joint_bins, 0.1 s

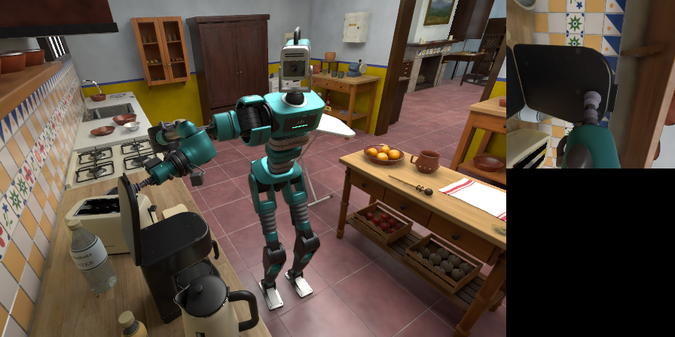R joints 144 96 -101 114 -163 88 -38, 390 -581 372, 42 -89 -15, 30 -2 95, 0. Torso joints 440. Camera 905 -494 663, -82 30 -49, 37 93 -5

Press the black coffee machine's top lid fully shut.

126 129 130 138 139 137 131 255 128
